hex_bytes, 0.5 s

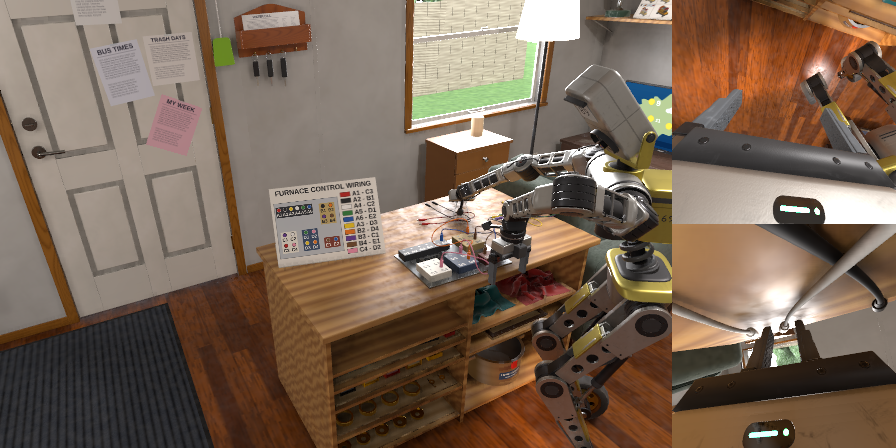R 523 974 2124, 2 57 82, -100 0 2, 31. L 469 820 1242, 0 100 0, 88 0 47, 110. Base. Camera 990, -2 45 89, 100 5 0

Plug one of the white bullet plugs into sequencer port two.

7C68027CA7EE7FE7EEFFF800800800800800800000800800800
